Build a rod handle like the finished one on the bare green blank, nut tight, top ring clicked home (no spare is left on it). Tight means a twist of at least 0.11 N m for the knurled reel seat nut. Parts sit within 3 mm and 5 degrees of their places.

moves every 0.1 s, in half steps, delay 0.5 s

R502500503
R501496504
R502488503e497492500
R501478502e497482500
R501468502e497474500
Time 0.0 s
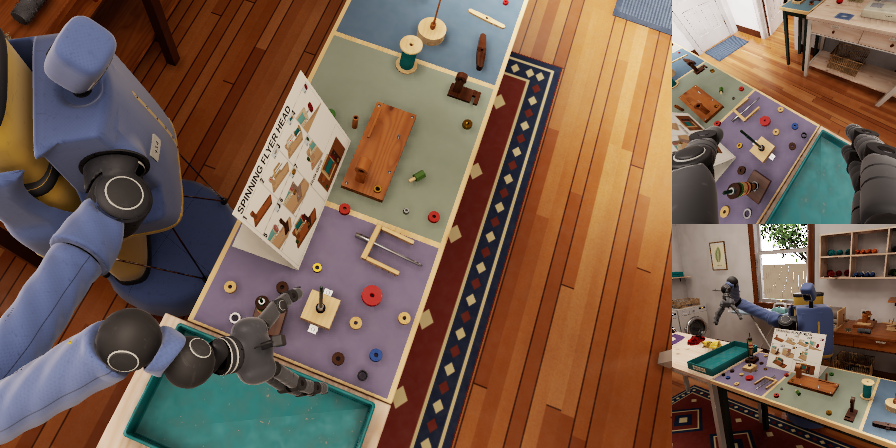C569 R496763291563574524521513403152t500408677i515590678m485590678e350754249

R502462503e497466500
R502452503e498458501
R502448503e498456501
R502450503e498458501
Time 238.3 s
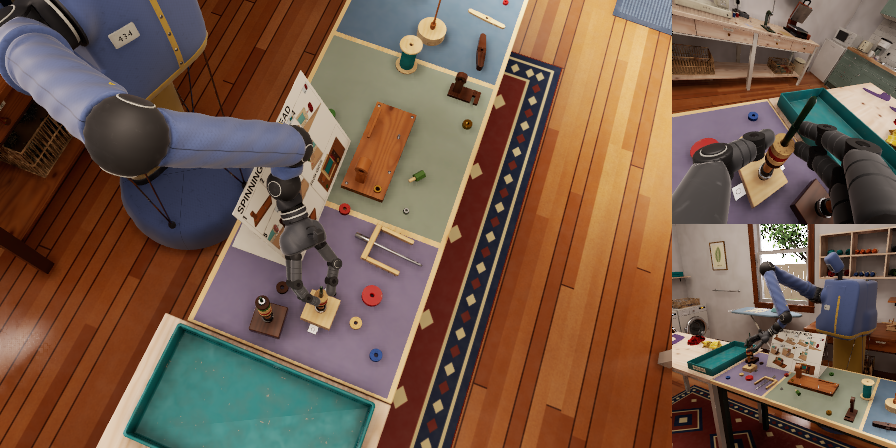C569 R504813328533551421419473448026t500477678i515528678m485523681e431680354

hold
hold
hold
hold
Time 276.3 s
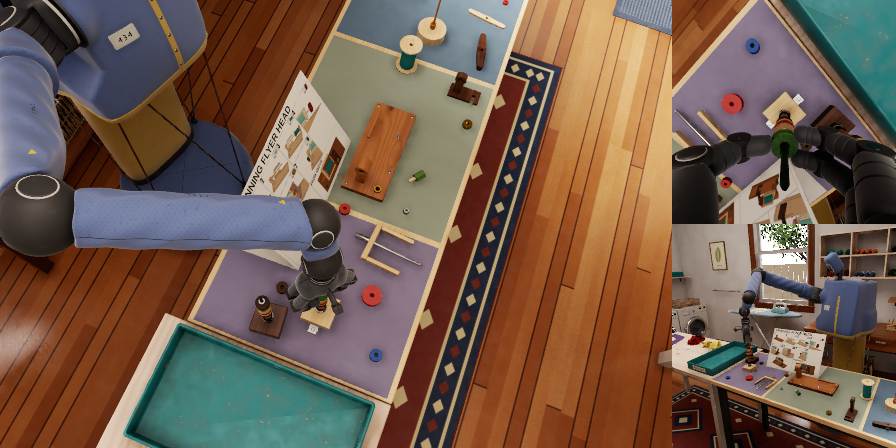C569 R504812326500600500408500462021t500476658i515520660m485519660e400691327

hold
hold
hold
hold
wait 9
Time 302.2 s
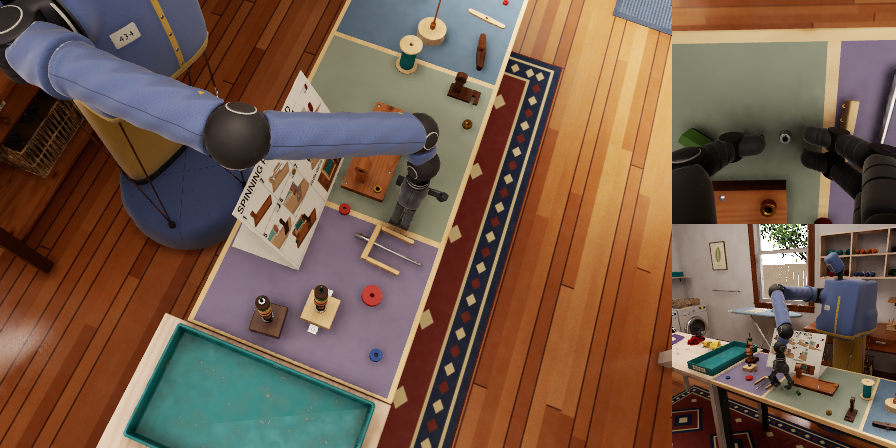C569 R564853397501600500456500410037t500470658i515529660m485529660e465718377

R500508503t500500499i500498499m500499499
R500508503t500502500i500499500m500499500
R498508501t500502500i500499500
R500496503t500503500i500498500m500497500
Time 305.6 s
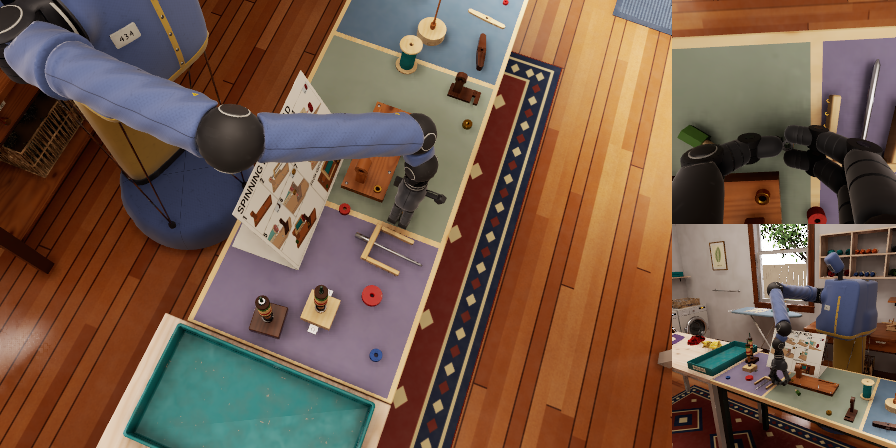C569 R558843390501600499449500414001t500487658i515510660m485511660e458711369

R441430442500522503500
R441430442500522503500
R441430442500522503500
R441430442501522502500
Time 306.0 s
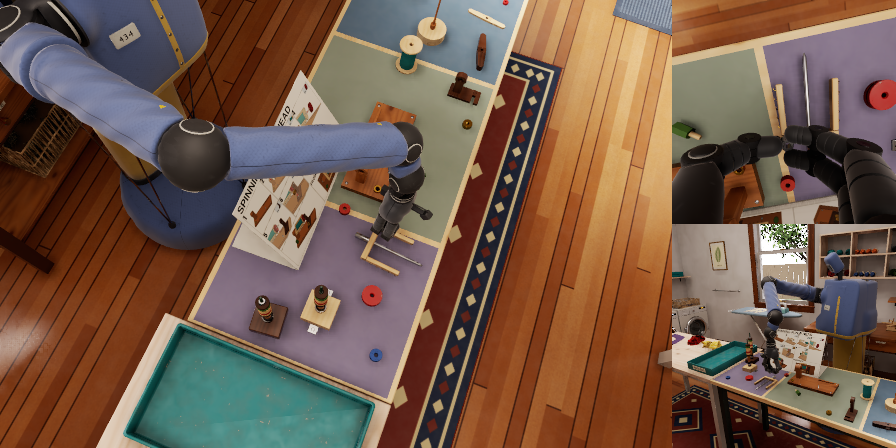C569 R546830375501600500436501423001t500487658i515509660m485510660e444702355

R441430442500522500500e438464468
R441430442498522501500
R442430443500522503500
R442432443501522502500
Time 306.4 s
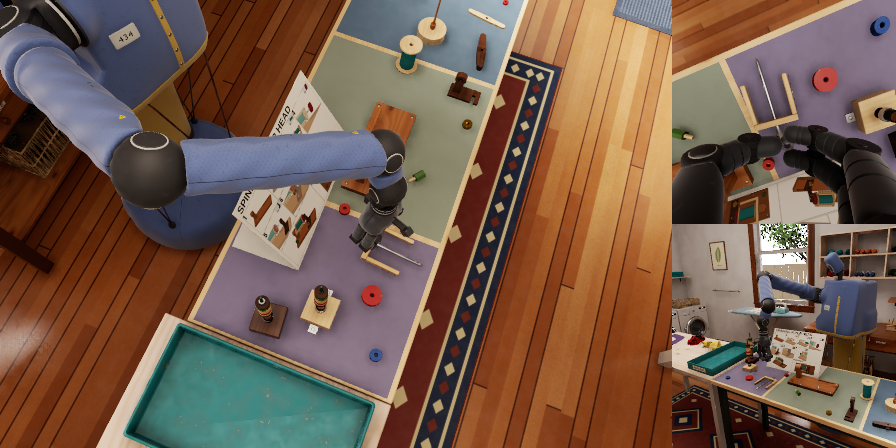C569 R533815362500600500424500435000t500487658i515509659m485510660e430693345

R442440443501522502500
R443450442500520503500
R446470443500512503500
R451486446e456496480
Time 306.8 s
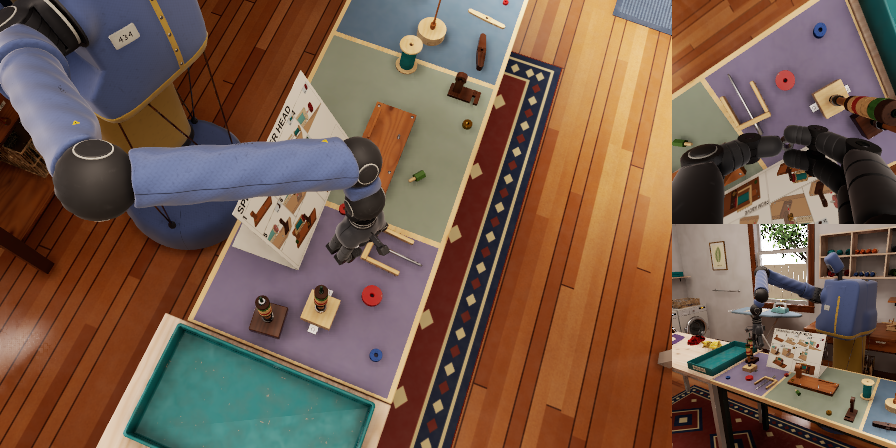C569 R522802350501600500415500447000t500487658i515509659m485510660e414685337

R461498459e468500486
R474500474e480504490
R489500491e494506495
hold
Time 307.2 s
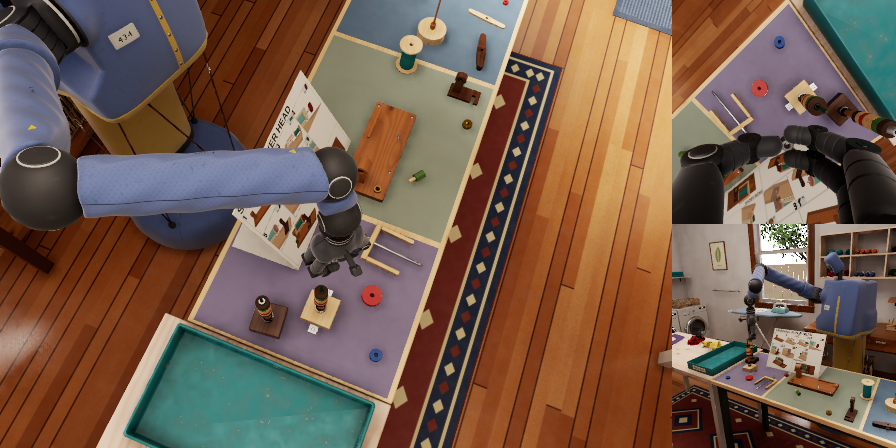C569 R508790335500600500408500461000t500487658i515509659m485510660e400681332

R500498503
Rt500503499i500498500m500497498
hold
hold
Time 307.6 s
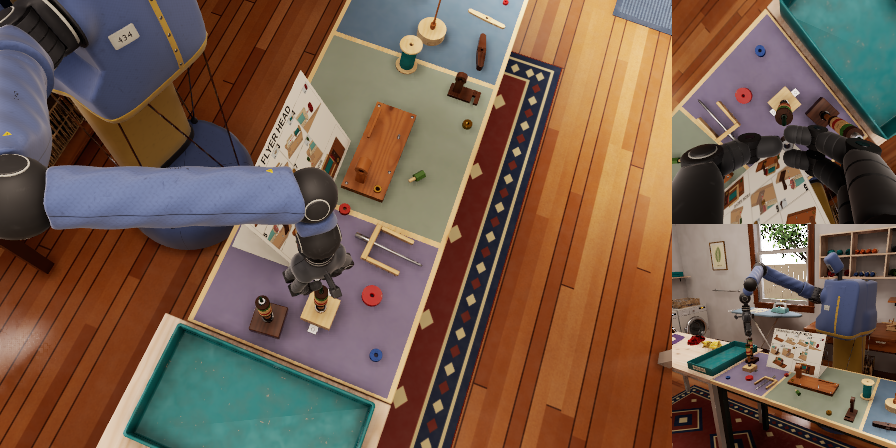C569 R502790328500600500408500461000t500487658i515509659m485510660e395680329

R504504499
R512510496i500497498m500497499
R516514495
R514512495
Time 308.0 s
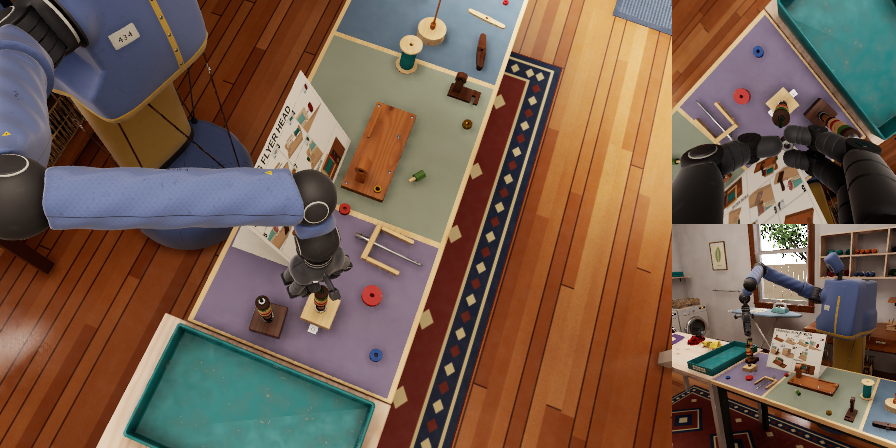C569 R502790328500600500408500461000t500487658i515509660m485510660e395680329

R509506499
R502500503499500498500
hold
hold
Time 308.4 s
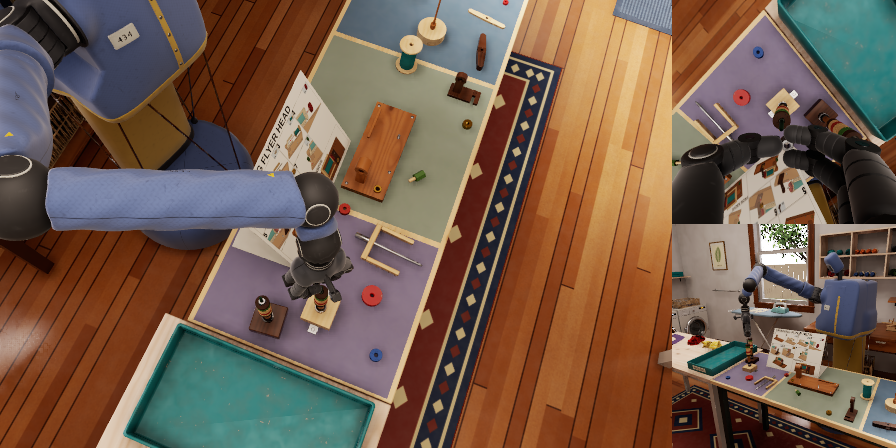C569 R504793327499600500408500461000t500487658i515509660m485510660e397682330

hold
R500502503
R500506503
R500508503
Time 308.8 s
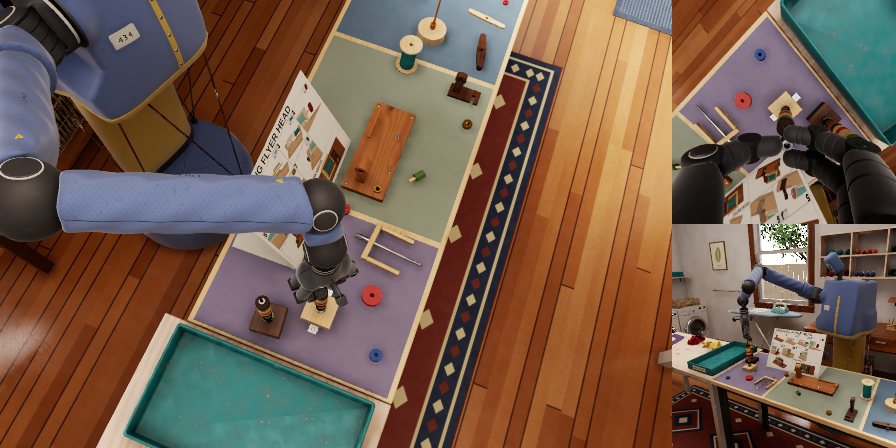C569 R505794326500600500408500461000t500487658i515509660m485510660e398683330

R500506503
R500506503
R500506503
R498504504
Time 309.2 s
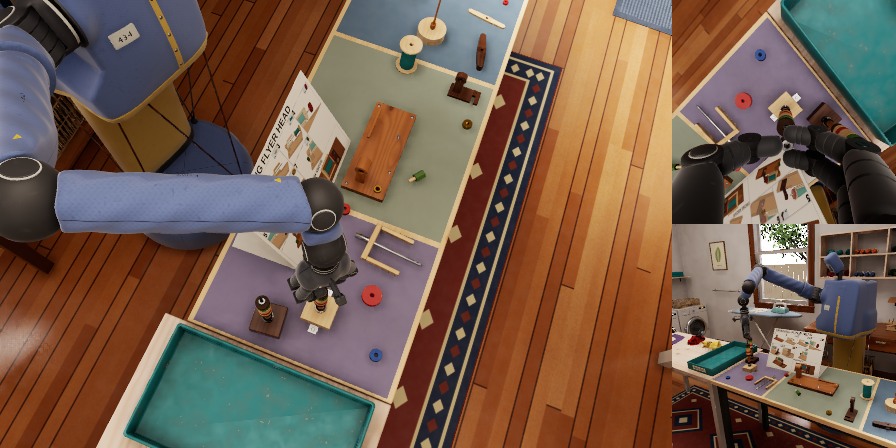C569 R505795326500600500408500461000t500487658i515509660m485510660e398683329

hold
hold
R500504503t500505497i500496498m500497498
R500514503t500508496i500494497m500494497
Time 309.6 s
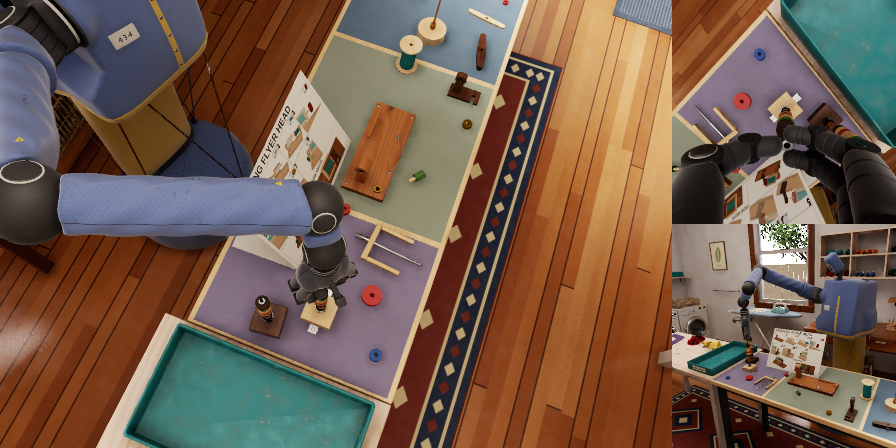C569 R505797326500600500408500461000t500487658i515509660m485510660e398684329

R500518503t500511493i500491495m500491495
R500518503t500511493
R498518501t500511494m500491496
R498518501t500511494i500496499
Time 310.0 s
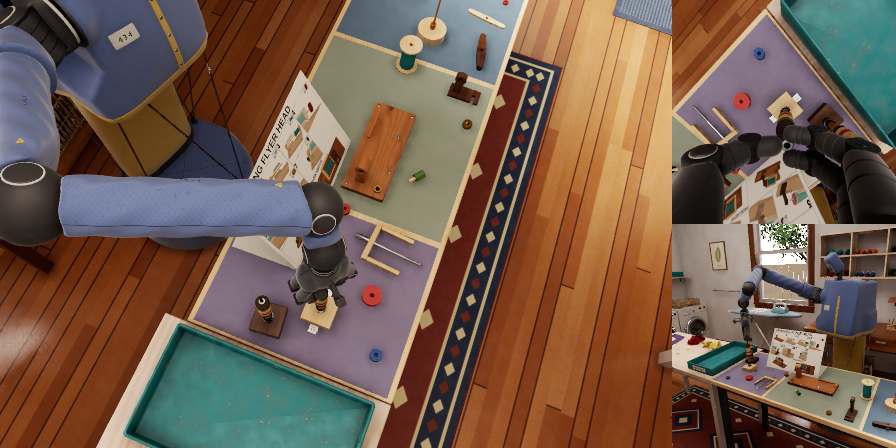C569 R505798326500600500408500461000t500487658i515508660m485510660e398685329

R496518501i500496499m500496499
R496516501t500510495
R494512499i500496499m500496499
R494510499i500496499
